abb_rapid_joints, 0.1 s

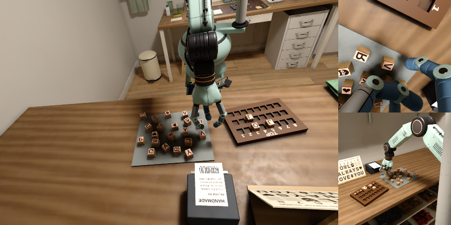R joints -13 45 78 0 39 -7, 617 150 901, 18 7 -98, 93 32 19, 39, tips 0 28 102, 23 14 146, -23 14 146. Torso joints 289. Camera 1024 230 1356, -64 -35 -68, -32 93 -17
MoveAbsJ [-12.8,44.9,77.9,0.1,39.4,-6.5], vmax, fine, tool0;
g_MoveTo 38.6;
Set_thumb [0.0,28.4,102.5];
Set_index [23.0,13.5,146.2];
Set_middle [-23.2,13.6,146.4];
Set_torso [289.4];

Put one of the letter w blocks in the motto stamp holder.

MoveAbsJ [-7.9,47.5,71.8,0.8,44.4,-8.7], vmax, fine, tool0;
g_MoveTo 38.4;
Set_thumb [0.0,28.3,101.8];
Set_index [23.7,13.5,146.4];
Set_middle [-23.7,13.7,146.6];
